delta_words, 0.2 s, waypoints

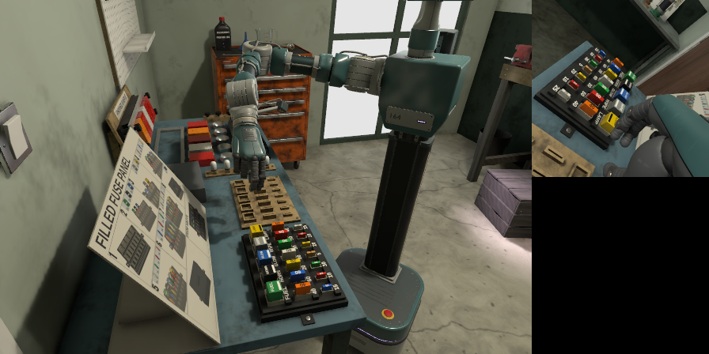R -31 427 701, -6 99 -9, 25 -7 -97, 26, tips 15 26 124, 23 68 125, 6 67 126, -10 41 66, -22 40 59. Camera 556, 0 51 86, 100 0 0

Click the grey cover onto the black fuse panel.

R left 45 down 1 away 23 tipleft 2 open 1t500500500i500500500m500500500r500500500l500500500
